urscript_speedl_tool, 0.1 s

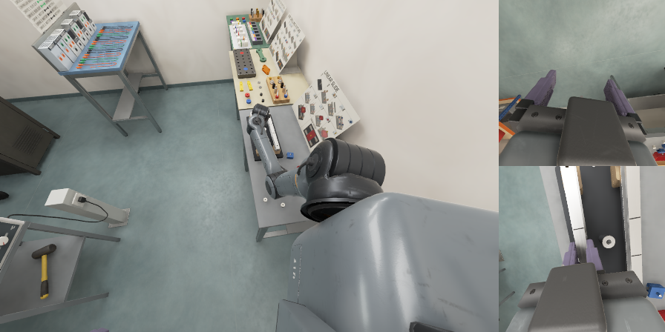R 39 739 675, -6 93 37, 99 1 15, 20. L -469 705 -243, 0 100 0, 22 0 98, 94. Base. Head -77 60. Camera 1673, 0 87 50, 100 0 0

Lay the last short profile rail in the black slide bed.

speedl(in_tool([0.000, 0.000, 0.000, 0.00, 0.00, 0.00]), a=5) # right
rq_move(255) # right
speedl(in_tool([0.000, 0.000, 0.000, 0.00, 0.00, 0.00]), a=5) # left
rq_move(0) # left
set_base([0.000, 0.000, 0.00])
set_head([0.00, 0.00])
